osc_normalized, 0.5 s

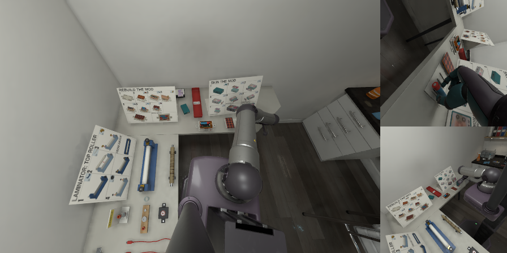R 581 -191 842, 49 11 -86, -22 98 0, 13, tips 15 27 125, 15 65 125, 6 44 74, -10 40 66, -21 40 59. Base. Camera 6 162 1774, 44 7 -89, 16 -99 0

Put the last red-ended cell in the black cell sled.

[0.001, -0.004, -0.003, 0.000, 0.000, 0.000, 0.91, -0.001, 0.038, 0.000, 0.001, -0.031, 0.006, 0.000, 0.000, 0.000, 0.000, 0.000, 0.000, 0.000, 0.000, 0.000, 0.000, 0.000, 0.000]
